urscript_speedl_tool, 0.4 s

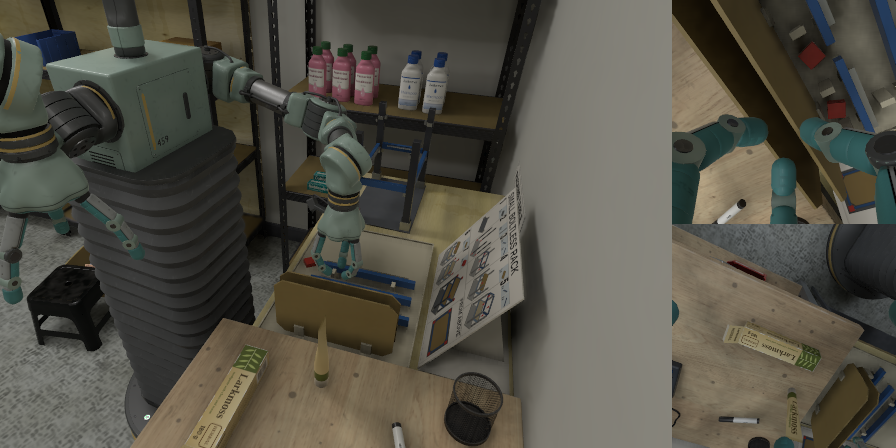R -344 363 444, 0 100 0, 39 0 92, 142, tips 0 -82 147, 71 41 147, -71 41 147. L 21 577 677, -2 100 -8, 30 9 95, 26, tips 0 21 147, 18 -11 146, -18 -11 147. Base. Camera 781, 2 57 82, 100 -3 0

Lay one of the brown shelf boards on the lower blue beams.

speedl(in_tool([0.000, 0.000, 0.000, 0.00, 0.00, 0.00]), a=5) # right
rq_move(0) # right
set_thumb([0.000, 0.000, 0.000]) # right
set_index([0.000, 0.000, 0.000]) # right
set_middle([0.000, 0.000, 0.000]) # right
speedl(in_tool([-0.001, 0.001, 0.089, 0.00, 0.00, 0.00]), a=5) # left
rq_move(208) # left
set_thumb([0.000, 0.000, 0.000]) # left
set_index([0.000, 0.000, 0.000]) # left
set_middle([0.000, 0.000, 0.000]) # left
set_base([0.000, 0.000, 0.000])
